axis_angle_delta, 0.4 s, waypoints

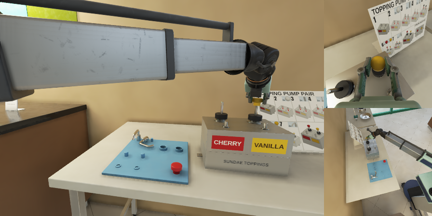R 783 678 1024, 36 72 -60, 89 -45 -1, 35. Base. Camera 507 38 1100, -16 97 -19, 99 16 1

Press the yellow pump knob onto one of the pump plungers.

position: 0.0 0.0 -0.9; gripper: 0.0
base: 0.0 0.0 0.0
